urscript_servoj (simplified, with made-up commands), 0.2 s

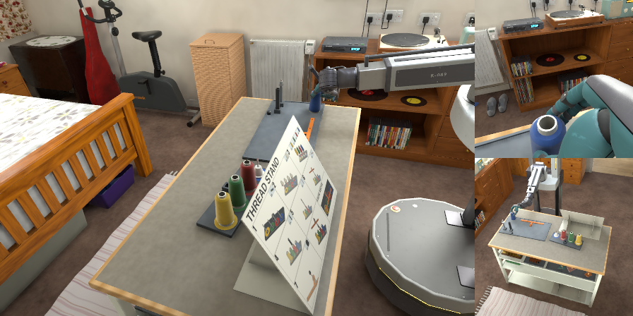R joints -7 83 69 -53 -85 151, 647 -104 93, 55 -36 -76, -56 -83 0, 39, tips 16 21 122, 23 75 123, 6 74 123, -8 30 76, -17 31 67. Torso joints 622. Base. Camera 496 1202 703, 32 -74 -59, -94 -34 -8
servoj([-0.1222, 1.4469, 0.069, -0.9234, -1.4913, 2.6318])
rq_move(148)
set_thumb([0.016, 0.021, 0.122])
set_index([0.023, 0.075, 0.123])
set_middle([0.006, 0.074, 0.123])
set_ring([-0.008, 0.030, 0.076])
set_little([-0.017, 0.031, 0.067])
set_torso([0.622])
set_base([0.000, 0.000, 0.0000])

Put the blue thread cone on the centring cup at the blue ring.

servoj([-0.1236, 1.4615, 0.068, -0.9225, -1.5013, 2.6210])
rq_move(192)
set_thumb([0.017, 0.042, 0.116])
set_index([0.023, 0.065, 0.121])
set_middle([0.006, 0.058, 0.119])
set_ring([-0.008, 0.029, 0.072])
set_little([-0.015, 0.031, 0.063])
